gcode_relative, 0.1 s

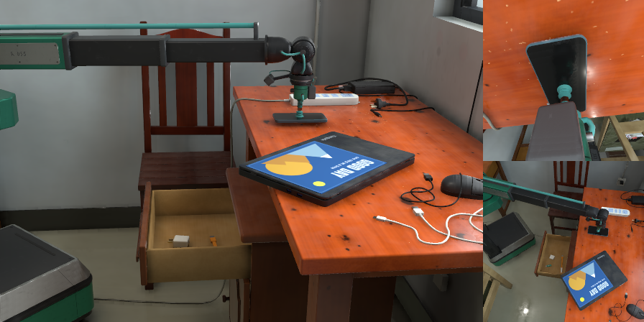R 600 -829 329, 0 0 -100, -67 -74 0, 0. Camera -793 -1721 819, 73 58 -36, 63 -78 2

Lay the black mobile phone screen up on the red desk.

G91 G1 X0.0 Y0.0 Z-2.0
